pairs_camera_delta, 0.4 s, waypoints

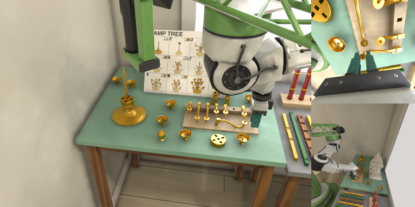R 384 72 1084, 5 79 62, 20 -61 76, 20. Base. Camera 765, -4 -81 -59

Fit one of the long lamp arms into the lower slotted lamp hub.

position x=-5 y=-30 z=-23 grip=-20 | base forward=+0 left=+0 turn_left=+0.0
